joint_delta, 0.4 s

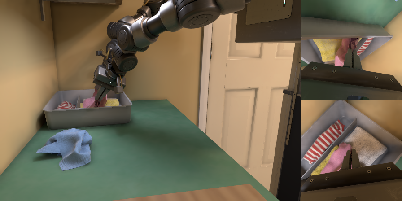R joints 89 28 -120 71 -56 -26 -14, 696 -383 118, 45 -35 -82, -53 -84 7, 4. L joints 77 -17 -112 40 -29 -7 64, 681 -182 111, 48 -46 -75, 88 20 44, 3. Torso joints 785. Base. Camera 617 674 301, -16 -96 -24, -99 16 0

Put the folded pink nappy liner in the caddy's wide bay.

R487509513479484577475502 L490486505486455517508502 B500500500
